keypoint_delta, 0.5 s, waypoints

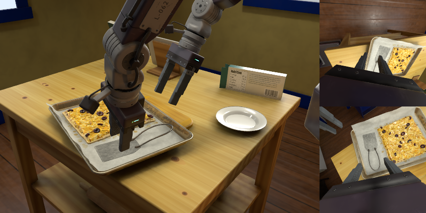R 23 371 780, -42 88 -22, -47 0 88, 78. L -91 389 576, -13 93 35, -52 -36 77, 38. Camera 535, 0 47 88, 100 -1 0

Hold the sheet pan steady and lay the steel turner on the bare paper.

R499496500500500500500500500 L499495499501501500501500500
